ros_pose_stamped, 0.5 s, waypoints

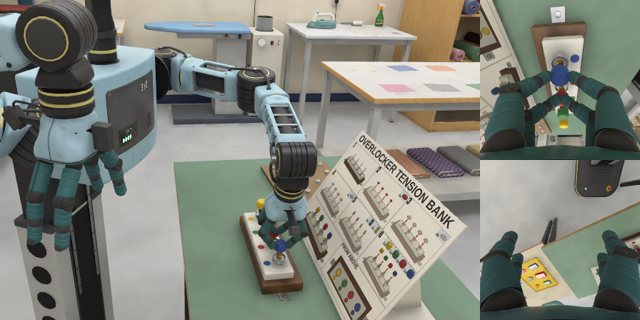R 260 -398 348, 0 0 -100, 0 100 0, 112, tips 19 -66 131, 19 66 131, -19 66 131, -19 -66 131. L 467 -27 102, -10 24 -97, -92 -39 0, 19, tips 19 17 131, 19 -18 131, -19 -5 127, -19 7 127. Base. Camera 578 -807 660, -23 87 -44, 96 28 5
right_pose: {position: {x: 0.2598, y: -0.3980, z: 0.3480}, orientation: {x: 0.000, y: -1.000, z: -0.001, w: 0.001}}
right_gripper: {position: 0.1117}
right_thumb: {thumb_x: 0.0186, thumb_y: -0.0658, thumb_z: 0.1312}
right_index: {index_x: 0.0186, index_y: 0.0657, index_z: 0.1312}
right_middle: {middle_x: -0.0186, middle_y: 0.0657, middle_z: 0.1312}
right_ring: {ring_x: -0.0186, ring_y: -0.0657, ring_z: 0.1312}
left_pose: {position: {x: 0.4669, y: -0.0273, z: 0.1018}, orientation: {x: -0.826, y: 0.549, z: 0.106, w: 0.072}}
left_gripper: {position: 0.0188}
left_thumb: {thumb_x: 0.0186, thumb_y: 0.0170, thumb_z: 0.1306}
left_index: {index_x: 0.0186, index_y: -0.0180, index_z: 0.1308}
left_middle: {middle_x: -0.0186, middle_y: -0.0050, middle_z: 0.1268}
left_ring: {ring_x: -0.0186, ring_y: 0.0071, ring_z: 0.1269}
base: {forward: 0.0000, left: 0.0000, turn_left: 0.000}

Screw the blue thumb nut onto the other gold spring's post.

right_pose: {position: {x: 0.2595, y: -0.3972, z: 0.3483}, orientation: {x: 0.001, y: -1.000, z: 0.000, w: 0.001}}
left_pose: {position: {x: 0.4857, y: -0.0324, z: 0.1021}, orientation: {x: -0.306, y: 0.943, z: 0.038, w: 0.125}}
left_gripper: {position: 0.0043}
left_thumb: {thumb_x: 0.0186, thumb_y: 0.0044, thumb_z: 0.1259}
left_index: {index_x: 0.0186, index_y: 0.0020, index_z: 0.1228}
left_middle: {middle_x: -0.0186, middle_y: 0.0008, middle_z: 0.1241}
left_ring: {ring_x: -0.0186, ring_y: 0.0015, ring_z: 0.1242}
base: {forward: -0.0001, left: 0.0000, turn_left: 0.000}
